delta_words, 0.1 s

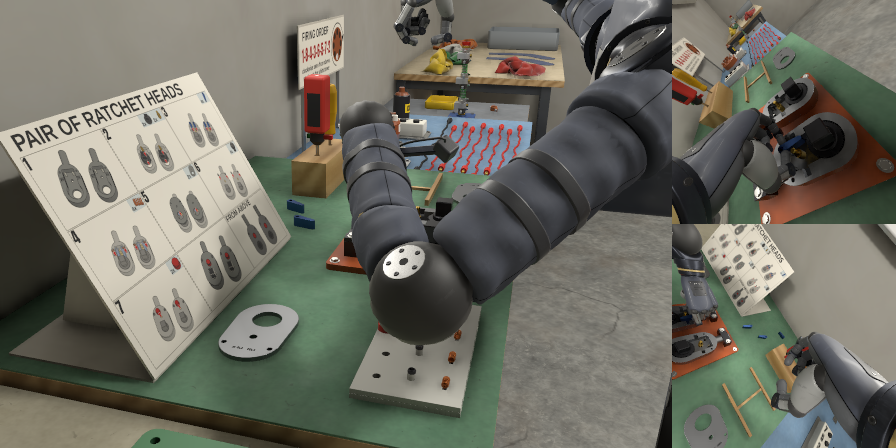R 157 138 1218, 0 100 -1, -97 0 -22, 13, tips 17 27 106, 17 67 108, 7 43 74, -10 40 66, -22 39 59. L 90 390 939, 3 100 1, -29 2 -96, 2, tips 19 -34 106, 19 -57 108, 7 -45 62, -10 -43 56, -22 -42 51. Base. Camera 422, 0 37 93, 100 0 0

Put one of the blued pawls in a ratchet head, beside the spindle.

R left 6 down 6 near 2 tipaway 1i500500500m500500500r500500499l500500500 L right 0 close 2t499500500i500501500m500500500r500500500l500500500 B500500500
